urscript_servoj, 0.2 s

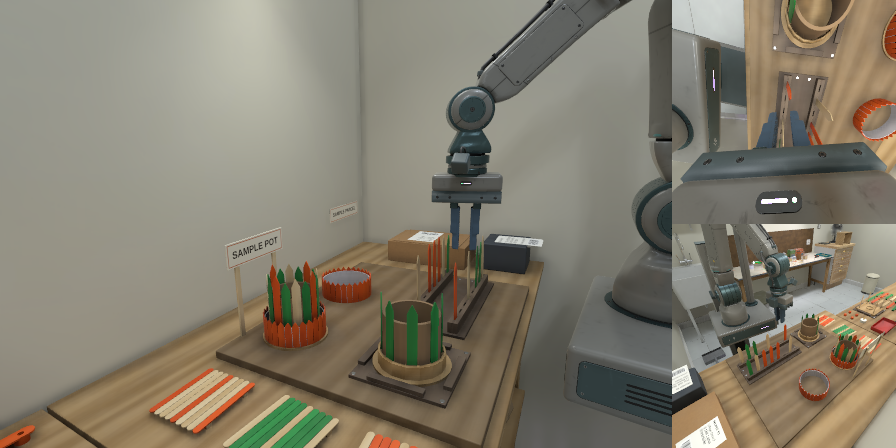R joints -5 0 22 133 0 47 -82, 347 145 178, 0 0 -100, 95 32 0, 18. Torso joints 480. Camera 110 801 363, 61 -76 -21, -78 -62 -4
servoj([-0.0888, -0.0018, 0.3772, 2.3145, 0.0020, 0.8238, -1.4332])
rq_move(214)
set_torso([0.480])

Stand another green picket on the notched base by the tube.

servoj([-0.0119, -0.0430, 0.2943, 2.3372, 0.0070, 0.8406, -1.5346])
